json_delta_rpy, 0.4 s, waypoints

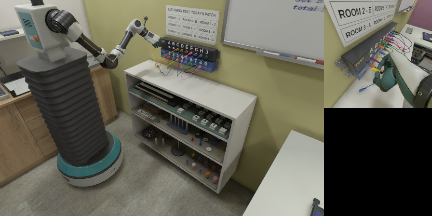R 549 -422 1054, 48 3 -88, 9 -100 1, 0, tips 18 35 106, 18 56 108, 7 45 62, -10 43 55, -22 42 51. Base. Camera -637 -1296 1549, 66 48 -58, 57 -82 -3

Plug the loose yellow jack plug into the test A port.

{"arm": {"position": {"x": 0.0, "y": -50.3, "z": -9.0}, "rotation": {"roll": 0.6, "pitch": 3.2, "yaw": -11.8}, "thumb": {"thumb_x": 1.0, "thumb_y": 9.0, "thumb_z": -4.9}, "index": {"index_x": 2.2, "index_y": -8.9, "index_z": -4.8}, "middle": {"middle_x": 0.0, "middle_y": -0.8, "middle_z": 0.3}, "ring": {"ring_x": -0.2, "ring_y": 0.0, "ring_z": 0.1}, "little": {"little_x": 0.6, "little_y": -0.7, "little_z": 0.0}}, "base": {"forward": 0.3, "left": -0.1, "turn_left": 0.1}}
